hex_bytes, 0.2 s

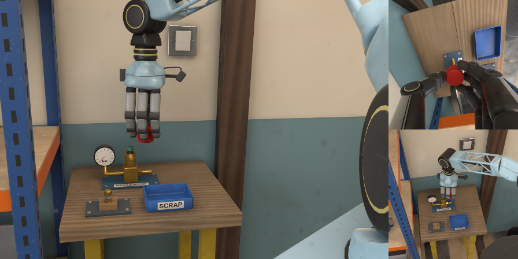R -120 246 944, 0 100 0, -3 0 -100, 35, tips 0 -27 176, 30 17 178, 0 32 181, -30 17 178. Camera 398, 1 25 97, 100 -3 0

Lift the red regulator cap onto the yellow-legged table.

8C37BD85B7F280DC83DEB800800800800800800800800800800800800
